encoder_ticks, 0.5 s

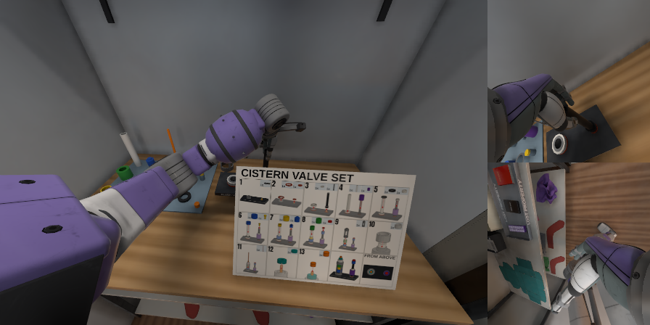R joints -22 29 -9 104 -101 43 -116, 140 -107 677, 11 99 -12, 17 -14 -97, 96, tips 15 -12 123, 21 106 124, 4 106 125, -13 107 122. L joints 80 35 -39 92 25 -100 58, 615 264 994, 0 0 -100, -85 -53 0, 25, tips 15 -26 124, 24 -66 125, 6 -67 125, -10 -40 66. Torso joints 441. Base. Head 35 37. Camera 153 50 1338, 65 45 -61, 57 -82 0
1798,2383,1947,3232,903,2535,723,96,15,-12,123,21,106,124,4,106,125,-13,107,122,2959,2450,1606,3099,2331,914,2703,25,15,-26,124,24,-66,125,6,-67,125,-10,-40,66,441,0,0,2048,2446,2474

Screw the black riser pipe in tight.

1798,2383,1947,3232,903,2535,722,96,15,-12,123,21,106,124,4,106,125,-13,107,122,2952,2462,1611,3113,2343,924,2686,15,15,-27,124,24,-57,125,6,-58,125,-10,-40,66,441,0,0,2048,2445,2474
